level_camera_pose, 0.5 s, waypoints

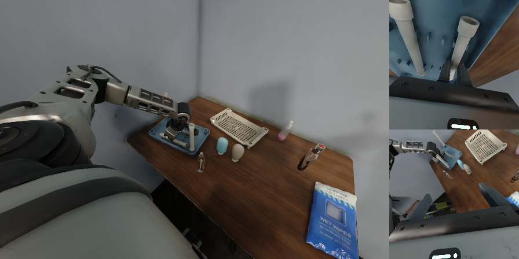R 318 154 111, -54 62 57, 84 34 43, 110. L -115 488 449, -33 92 19, -49 0 -87, 16. Base. Head 39 43. Camera 506, 0 68 73, 100 0 0
R579538278446562557584534543110 L471622362467592519451500413016 B500500500 E500500

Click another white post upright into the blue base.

L473608363473595516452501412000
